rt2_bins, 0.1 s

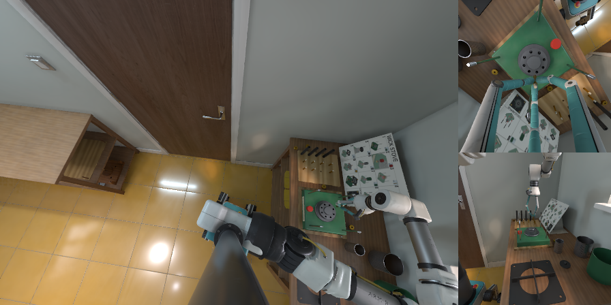R 320 -521 201, 1 0 -100, 80 59 0, 4, tips 0 -7 199, 8 5 199, -8 5 199. Base. Camera 31 9 1138, 34 15 -93, 39 -92 -1

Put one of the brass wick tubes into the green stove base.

0 123 127 116 128 128 128 255 128 128 128 128 128 128 128 128 128 128 128 128
